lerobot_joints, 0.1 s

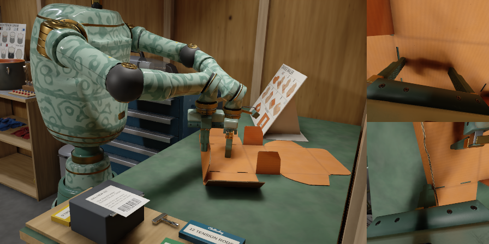R joints 80 33 -86 94 108 -102 -10, 493 -143 69, 0 2 -100, 98 22 0, 0. L joints 86 -2 -107 48 118 -84 78, 560 12 15, -2 0 -100, 7 -100 0, 109. Torso joints 327. Base. Camera 636 -1110 450, -21 93 -29, 97 23 3
{"right_j1.pos": 80.3, "right_j2.pos": 32.5, "right_j3.pos": -86.2, "right_j4.pos": 93.9, "right_j5.pos": 107.7, "right_j6.pos": -102.0, "right_j7.pos": -9.6, "right_grip.pos": 0, "left_j1.pos": 86.4, "left_j2.pos": -1.9, "left_j3.pos": -107.4, "left_j4.pos": 47.5, "left_j5.pos": 118.4, "left_j6.pos": -83.8, "left_j7.pos": 78.1, "left_grip.pos": 99, "t1.pos": 327.4, "forward.pos": 0.0, "left.pos": 0.0, "turn_left.pos": 0.0}

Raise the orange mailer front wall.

{"right_j1.pos": 80.2, "right_j2.pos": 37.4, "right_j3.pos": -88.1, "right_j4.pos": 104.0, "right_j5.pos": 106.8, "right_j6.pos": -102.5, "right_j7.pos": -3.8, "right_grip.pos": 0, "left_j1.pos": 85.6, "left_j2.pos": -2.6, "left_j3.pos": -107.5, "left_j4.pos": 46.0, "left_j5.pos": 118.5, "left_j6.pos": -84.0, "left_j7.pos": 77.2, "left_grip.pos": 100, "t1.pos": 326.9, "forward.pos": 0.1, "left.pos": 0.1, "turn_left.pos": 0.0}
